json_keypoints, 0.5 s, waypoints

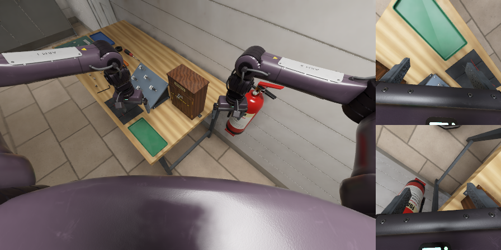R 487 -155 180, 0 0 -100, 0 100 0, 110. L 501 283 177, 0 0 -100, 0 100 0, 110. Base. Camera 124 5 715, 50 3 -87, 6 -100 0
{"right": {"points": [487.6, -154.6, 299.7, 487.3, -219.6, 179.8, 487.3, -89.6, 179.7]}, "left": {"points": [501.2, 283.2, 297.0, 501.0, 348.0, 176.9, 501.0, 218.0, 177.1]}, "base": [0.0, 0.0, 0.000]}

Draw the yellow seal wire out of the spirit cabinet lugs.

{"right": {"points": [487.9, -154.5, 259.1, 487.8, -219.5, 139.2, 487.8, -89.5, 139.1]}, "left": {"points": [500.5, 283.6, 257.3, 500.4, 348.5, 137.3, 500.4, 218.5, 137.3]}, "base": [0.1, -0.3, 0.000]}
